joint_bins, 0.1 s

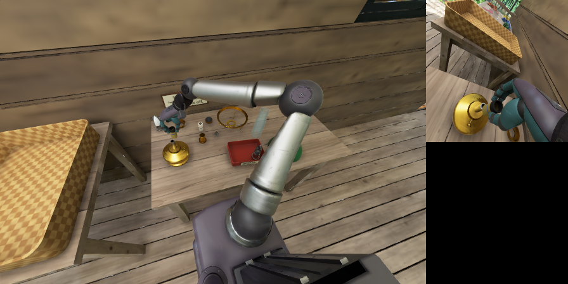R joints 43 47 81 96 -25 48 -38, 511 182 234, 0 0 -100, 30 95 0, 22, tips 15 27 124, 24 64 125, 6 64 126, -10 41 57, -21 41 52. Torso joints 591. Base. Head -17 52. Camera 15 132 730, 59 -18 -79, -29 -96 0

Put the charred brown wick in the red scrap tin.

149 123 135 139 130 123 132 20 128 128 128 128 128 128 128 128 128 128 129 127 128 128 128 128 128 128 128 128 128
